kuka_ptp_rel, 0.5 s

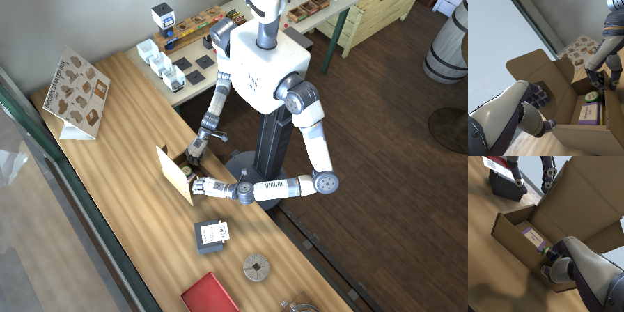R joints -14 13 -35 115 -18 -54 28, 382 -46 855, 15 4 -99, 95 26 15, 0, tips 16 44 123, 20 57 124, 5 54 125, -12 52 121, -27 54 109. L joints 3 44 -35 104 110 -20 -76, 468 113 938, 36 -50 -79, -46 64 -61, 36, tips 15 -21 124, 22 -74 126, 4 -71 125, -13 -73 121, -28 -75 110. Torso joints 845. Base. Camera 759 661 2244, -33 -39 -86, -77 63 2

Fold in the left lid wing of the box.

R: PTP_REL {A1 -0.10, A2 0.01, A3 -0.01, A4 0.03, A5 -0.09, A6 0.07, A7 0.04}
R: GRIP(0.5)
L: PTP_REL {A1 14.38, A2 7.52, A3 -25.14, A4 4.09, A5 6.02, A6 24.97, A7 3.56}
L: GRIP(38.6)
L: SET_index({index_x -1.0, index_y 1.5, index_z 0.1})
L: SET_middle({middle_x -0.2, middle_y -1.2, middle_z 0.1})
